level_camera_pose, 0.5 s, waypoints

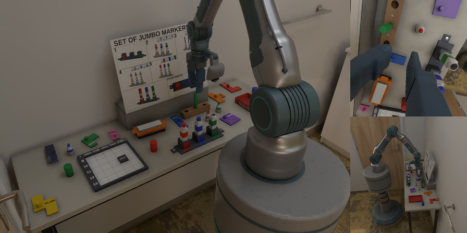R 84 623 1097, 1 100 -2, 54 -2 -84, 27. Base. Camera 784, -1 57 82, 100 2 0
R521656524501600498554498416027 B500500500

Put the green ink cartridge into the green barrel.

R521662536500600500554500416027
